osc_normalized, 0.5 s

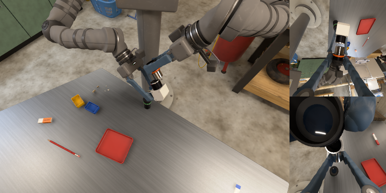R 554 96 148, 44 65 -63, 89 -38 23, 24. L 519 94 282, -8 -63 -77, 90 -39 22, 36. Camera 857 132 662, -49 -11 -87, -16 99 -3

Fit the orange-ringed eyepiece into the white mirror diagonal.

[0.000, 0.000, 0.000, 0.000, 0.000, 0.000, 1.00, 0.001, -0.066, -0.098, -0.055, 0.020, -0.004, 0.57]
